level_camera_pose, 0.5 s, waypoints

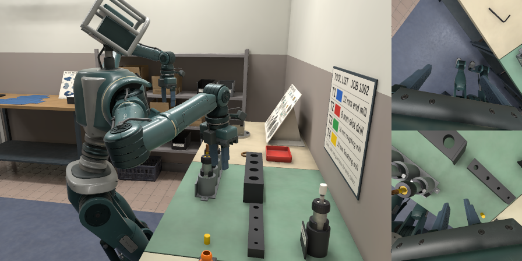R 72 349 872, 8 99 7, 67 0 -75, 32. L -133 282 1506, 0 100 0, 43 0 -90, 110. Base. Camera 512, 0 27 96, 100 0 0
R518587468508599507567500425032 L467571627500600500543500410110 B500500500

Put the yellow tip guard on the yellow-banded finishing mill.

R508615430506598516593500464032 L467570627500600500543500410110
